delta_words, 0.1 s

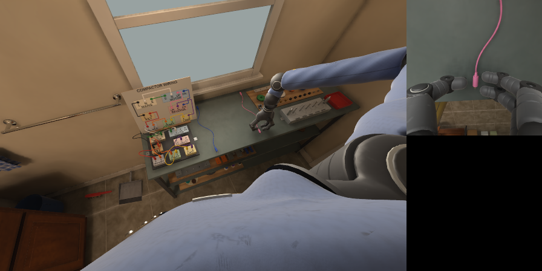R 384 850 573, 2 100 -9, 98 0 21, 26, tips 0 -25 159, 15 24 160, -15 23 160. Base. Head -19 58. Camera 1734, 0 85 52, 100 0 0

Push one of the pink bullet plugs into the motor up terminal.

R right 2 down 7 away 9 ccw 1 close 9t500504500i500495500m500495500 B500500500
